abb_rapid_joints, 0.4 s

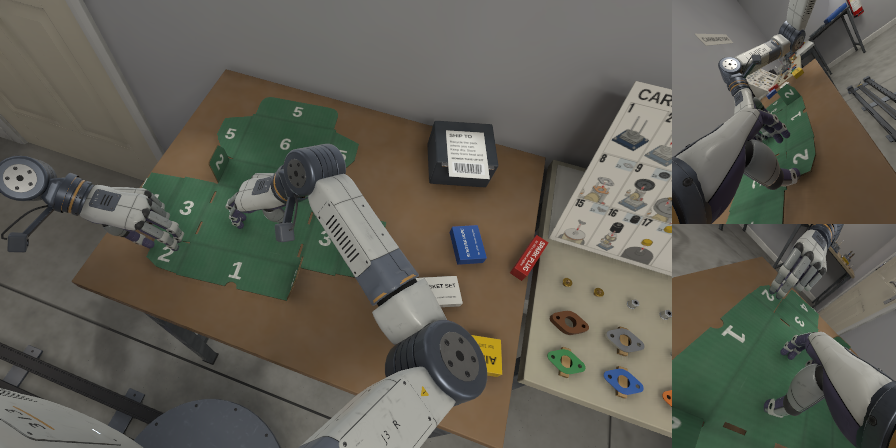R joints 56 29 -63 91 87 -71 -46, 511 -27 817, 2 1 -100, -11 99 0, 75, tips 15 1 124, 24 91 125, 7 92 125, -10 40 65, -22 39 59. L joints 62 69 -89 121 123 -25 -63, 405 122 836, 8 -40 -91, -19 89 -41, 49, tips 14 -12 125, 24 -76 126, 7 -75 125, -10 -40 66, -22 -39 59. Torso joints 632. Camera 189 -283 1513, 47 16 -87, 34 -94 1
T_ROB_R: MoveAbsJ [56.4,28.8,-62.6,90.8,86.5,-71.4,-46.5], vmax, fine, tool0;
T_ROB_R: g_MoveTo 75.4;
T_ROB_R: Set_thumb [15.4,1.2,124.3];
T_ROB_R: Set_index [24.0,91.1,125.0];
T_ROB_R: Set_middle [6.7,92.1,124.7];
T_ROB_R: Set_ring [-10.2,40.5,65.1];
T_ROB_R: Set_little [-21.5,39.3,58.8];
T_ROB_L: MoveAbsJ [62.5,68.6,-89.3,120.6,122.8,-25.2,-63.4], vmax, fine, tool0;
T_ROB_L: g_MoveTo 48.5;
T_ROB_L: Set_thumb [14.0,-12.2,124.6];
T_ROB_L: Set_index [23.6,-76.0,125.6];
T_ROB_L: Set_middle [6.9,-75.5,125.3];
T_ROB_L: Set_ring [-10.0,-39.9,66.5];
T_ROB_L: Set_little [-21.6,-39.2,59.4];
Set_torso [631.6];

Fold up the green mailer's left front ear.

T_ROB_R: MoveAbsJ [54.9,28.9,-62.7,89.0,87.1,-70.7,-48.8], vmax, fine, tool0;
T_ROB_R: g_MoveTo 73.4;
T_ROB_R: Set_thumb [15.4,2.6,124.8];
T_ROB_R: Set_index [24.0,91.3,125.0];
T_ROB_R: Set_middle [6.6,91.6,125.7];
T_ROB_R: Set_ring [-10.3,40.5,65.2];
T_ROB_R: Set_little [-21.2,39.3,58.9];
T_ROB_L: MoveAbsJ [66.5,66.9,-88.4,123.0,120.4,-24.4,-55.6], vmax, fine, tool0;
T_ROB_L: g_MoveTo 36.3;
T_ROB_L: Set_thumb [16.2,-22.7,123.9];
T_ROB_L: Set_index [23.6,-76.1,125.6];
T_ROB_L: Set_middle [6.0,-76.0,125.5];
T_ROB_L: Set_ring [-10.1,-39.8,66.5];
T_ROB_L: Set_little [-21.3,-39.3,58.8];
Set_torso [630.7];
